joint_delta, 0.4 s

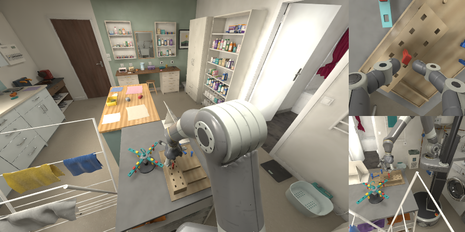R joints -34 21 -3 119 -10 39 46, 483 249 1037, 10 5 -99, 90 -43 7, 19, tips 0 -23 175, 30 122 160, 0 19 178, -30 124 157. Torso joints 852. Base. Camera 27 169 1738, 80 12 -58, 14 -99 0

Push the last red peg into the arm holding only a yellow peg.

R442522449474476541653501t500500500i500504497m500502500r500501500 B500500500
